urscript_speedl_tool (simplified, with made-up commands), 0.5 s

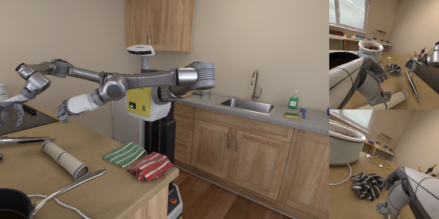R -698 344 836, -8 98 -17, -92 -14 -38, 46, tips 13 20 134, 25 82 135, 6 82 136, -12 83 131. L -361 248 740, -52 64 56, 74 0 68, 34, tips 15 -26 134, 25 -76 135, 7 -76 135, -11 -76 131. Base. Camera 1400, 1 28 96, 100 -4 0

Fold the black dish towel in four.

right: speedl(in_tool([0.034, 0.006, 0.042, -0.19, 0.09, 0.52]), a=5)
right: rq_move(141)
right: set_thumb([0.000, 0.000, 0.000])
right: set_index([0.000, 0.000, 0.000])
right: set_middle([0.000, 0.000, 0.000])
right: set_ring([0.000, 0.000, 0.000])
left: speedl(in_tool([0.000, 0.000, 0.000, 0.00, 0.00, 0.00]), a=5)
left: rq_move(171)
left: set_thumb([0.000, 0.000, 0.000])
left: set_index([0.000, 0.000, 0.000])
left: set_middle([0.000, 0.000, 0.000])
left: set_ring([0.000, 0.000, 0.000])
set_base([0.000, 0.000, 0.000])
